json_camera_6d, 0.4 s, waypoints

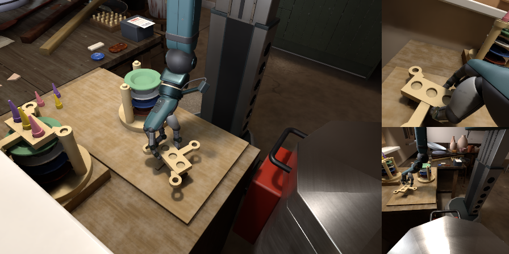R -61 61 659, 21 89 40, -79 40 -47, 26, tips 15 18 124, 14 73 125, 7 44 64. Camera 1294, 5 -72 -70
{"arm": {"position": [-0.061, 0.061, 0.659], "rotation": [0.577, 0.216, -0.788, -0.789, 0.399, -0.468], "gripper": 0.026, "thumb": [0.015, 0.018, 0.124], "index": [0.014, 0.073, 0.125], "middle": [0.007, 0.044, 0.064]}}

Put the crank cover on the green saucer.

{"arm": {"position": [-0.008, 0.014, 0.708], "rotation": [0.583, 0.182, -0.792, -0.776, 0.414, -0.476], "gripper": 0.011, "thumb": [0.016, 0.034, 0.121], "index": [0.017, 0.057, 0.121], "middle": [0.007, 0.045, 0.063]}}
